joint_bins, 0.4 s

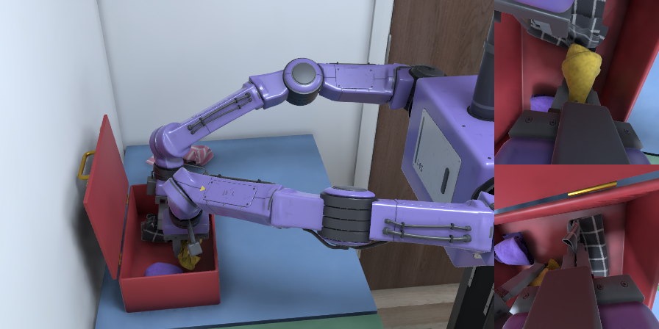R joints 99 10 50 41 -27 -70 36, 703 -130 49, 17 20 -96, 6 -98 -20, 7. L joints 95 -5 60 38 -32 -76 -32, 647 -34 47, 8 -23 -97, -100 -3 -7, 29. Torso joints 671. Base. Camera 560 856 890, -5 -82 -57, -100 7 -2

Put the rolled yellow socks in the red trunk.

128 128 128 128 128 128 128 13 127 123 126 121 127 126 128 163 128 128 128 128
